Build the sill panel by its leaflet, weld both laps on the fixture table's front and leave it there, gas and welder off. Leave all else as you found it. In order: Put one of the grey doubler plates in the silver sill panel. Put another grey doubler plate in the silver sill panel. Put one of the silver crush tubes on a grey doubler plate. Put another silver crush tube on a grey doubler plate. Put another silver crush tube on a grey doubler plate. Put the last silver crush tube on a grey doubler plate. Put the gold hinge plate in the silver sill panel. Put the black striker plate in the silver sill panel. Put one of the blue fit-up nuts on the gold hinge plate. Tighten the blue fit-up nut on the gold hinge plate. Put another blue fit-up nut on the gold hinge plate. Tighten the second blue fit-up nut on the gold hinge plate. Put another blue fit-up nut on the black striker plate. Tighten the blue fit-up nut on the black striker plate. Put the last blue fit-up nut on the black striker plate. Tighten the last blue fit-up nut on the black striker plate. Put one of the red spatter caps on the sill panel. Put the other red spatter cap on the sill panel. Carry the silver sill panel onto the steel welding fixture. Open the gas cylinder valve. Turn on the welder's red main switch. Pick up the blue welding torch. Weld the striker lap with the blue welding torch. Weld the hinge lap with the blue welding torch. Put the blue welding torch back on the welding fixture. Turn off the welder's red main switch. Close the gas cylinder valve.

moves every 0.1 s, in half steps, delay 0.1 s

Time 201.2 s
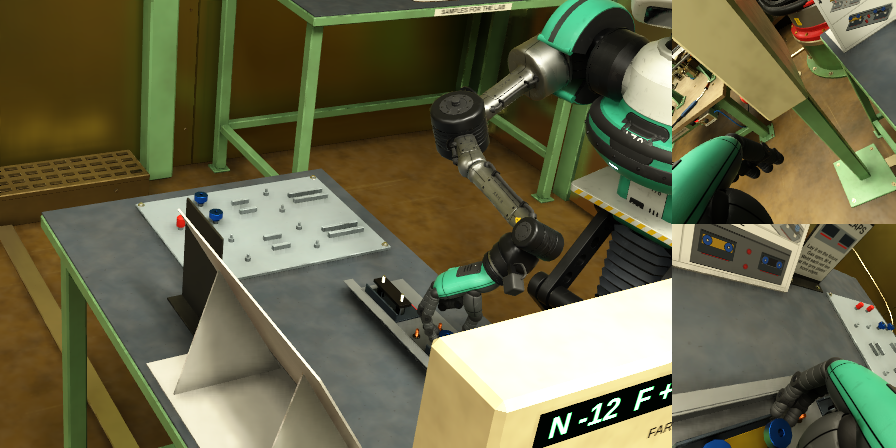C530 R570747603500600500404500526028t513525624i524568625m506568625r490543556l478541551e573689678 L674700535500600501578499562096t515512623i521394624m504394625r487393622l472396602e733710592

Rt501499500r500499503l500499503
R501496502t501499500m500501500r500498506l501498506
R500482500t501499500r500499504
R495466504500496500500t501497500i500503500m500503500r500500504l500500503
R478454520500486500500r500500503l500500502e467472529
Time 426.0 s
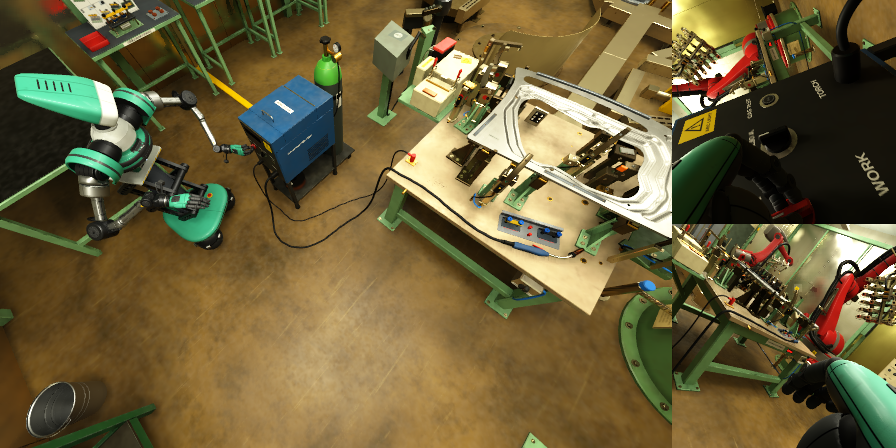C566 R317771401549587504586450508086t515496624i521597625m504597625r488598621l472598606e198770368 L339834550568530567428507569005t515464624i524444625m507444625r490458556l478458551e256761587

L502500498525500527500
L500500498525500527500e518486496
L500498498525500527500
L500498500525500529500
L500500498525498529500
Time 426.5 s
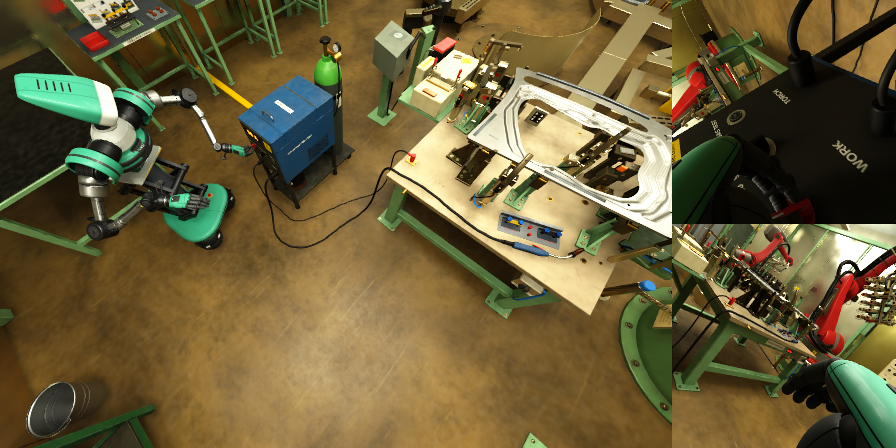C566 R317770401549587504586450508086t515496624i521597625m504597625r488598621l472598606e198770368 L339834550561530574430475567005t515464624i524444625m507444625r490458556l478458551e259758587

L500500498527498527500
L502500498527500527500
L500500500525500527500
L500500500525500527500
L500500500525500525500
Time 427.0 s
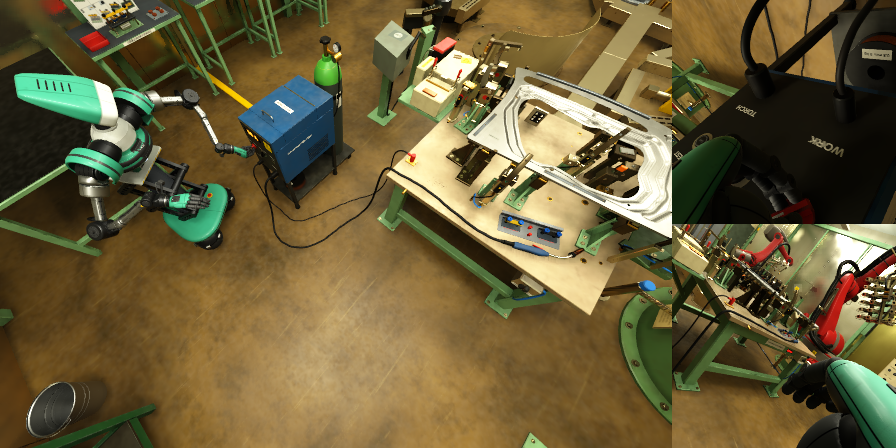C566 R317770401549587504586450508086t515496624i521597625m504597625r488598621l472598606e198770368 L339834550554526580440444558005t515463624i524444625m507443625r490458556l478458551e264757583

L500498498523498524500
L500498500516498516500t501492497i499505498m499504498
Lt499500500i500501500m500499500
Lt499501500i500500499m500498500
L498498500500500500500t499501500i500499500m500498500
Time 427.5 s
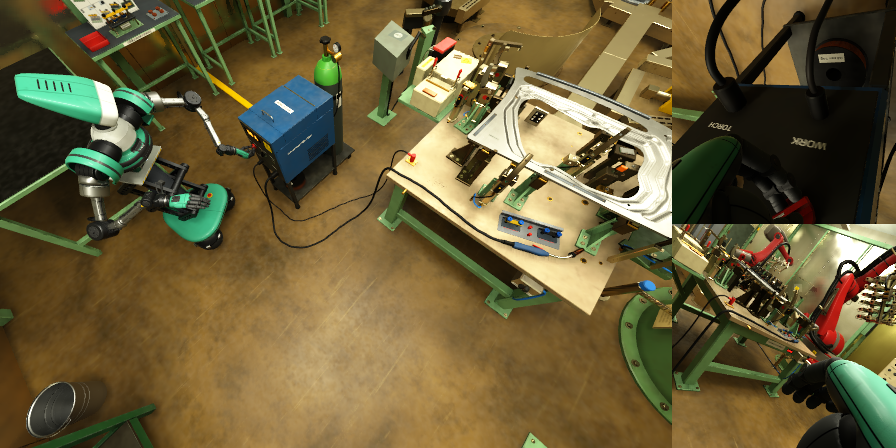C566 R317771401549587504587450508086t515496624i521597625m504597625r488598621l472598606e198770368 L339834550550521584451427547006t516464624i525442626m506443625r490458556l478458551e268757579

Lt499502499i500499499m500498500
L500500500t499503500i500499500m500497500
Lt499506500i500494499m500493500r500500503l500501501
Li499493500r500501504l501502505
Lt500503500i499495500r500503504l500501504
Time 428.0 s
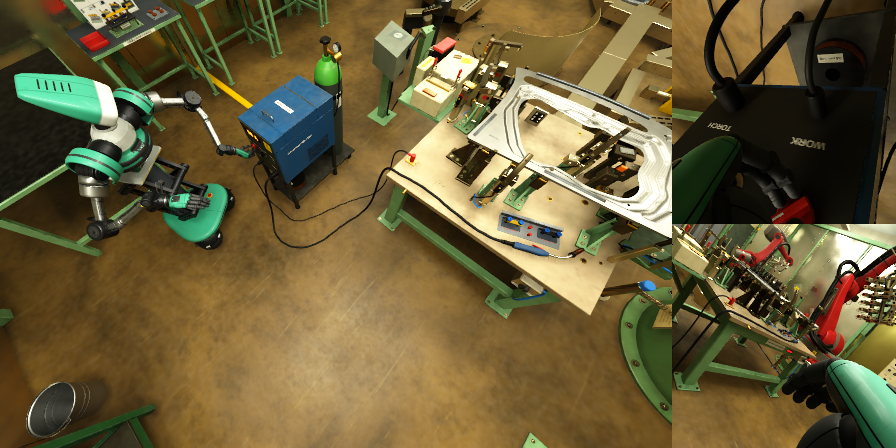C566 R317770401549587504586450508086t515496624i521597625m504597625r488598621l472598606e198770368 L339834550549521584451427547018t515469624i525437625m507437625r490458558l478459552e268757579

Li499499500r500501505l500501503
Lr500501505l500500502
Lr500500504
Ll500500502
Lr500500501
Lr500500501l500500502
